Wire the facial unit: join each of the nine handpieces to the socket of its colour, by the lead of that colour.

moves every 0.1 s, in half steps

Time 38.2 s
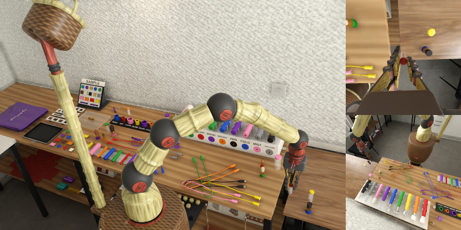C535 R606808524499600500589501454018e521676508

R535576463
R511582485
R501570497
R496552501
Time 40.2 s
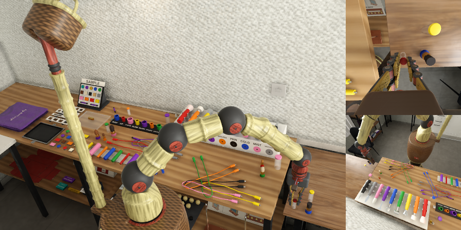C535 R609829521500600500589500454018e530691507

R496504500
R497496499
hold
hold
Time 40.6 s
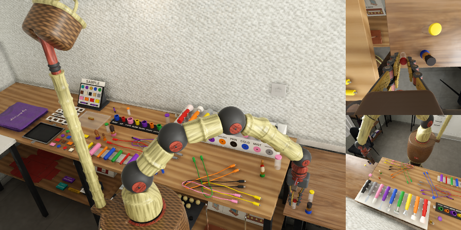C535 R609829521500600500589500454018e530691507

hold
hold
hold
R497496499500500500512
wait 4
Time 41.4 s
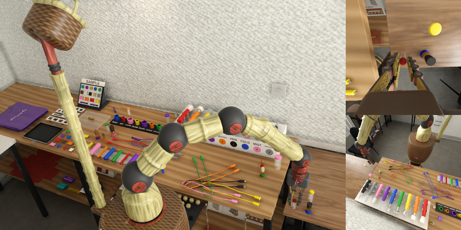C535 R609829521500600500589500454023e530691507

hold
hold
hold
R496476501
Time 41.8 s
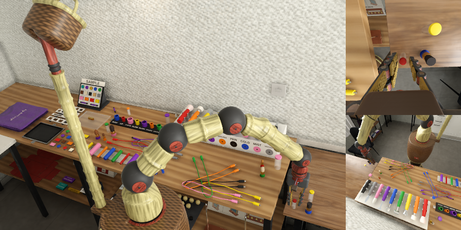C535 R609829521500600500589500454030e530691507

R495450504500500500507
R490418514
R483398528
R473390547
